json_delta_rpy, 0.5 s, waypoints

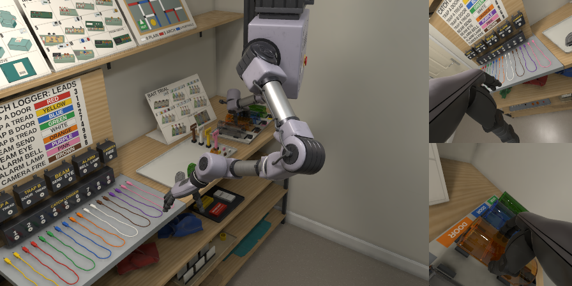R 288 -641 51, -1 -1 -100, -19 -98 1, 50, tips 15 12 125, 23 77 125, 5 77 125, -13 76 122, -34 74 109. L 246 377 204, 0 0 -100, -100 0 0, 96, tips 15 12 123, 26 -105 124, 5 -106 125, -16 -106 122, -40 -102 103. Base. Camera -170 1392 1060, 25 -84 -49, -96 -28 -2

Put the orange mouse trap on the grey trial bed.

{"right": {"position": {"x": -0.3, "y": 0.1, "z": 3.5}, "rotation": {"roll": -0.1, "pitch": -0.1, "yaw": -0.1}, "grip": 0.54, "thumb": {"thumb_x": 0.0, "thumb_y": -1.1, "thumb_z": 0.0}, "index": {"index_x": 0.0, "index_y": 1.0, "index_z": 0.0}, "middle": {"middle_x": 0.0, "middle_y": 1.0, "middle_z": 0.0}, "ring": {"ring_x": 0.0, "ring_y": 1.0, "ring_z": 0.0}, "little": {"little_x": 0.0, "little_y": 1.0, "little_z": 0.0}}, "left": {"position": {"x": -0.1, "y": 0.1, "z": 0.1}}}
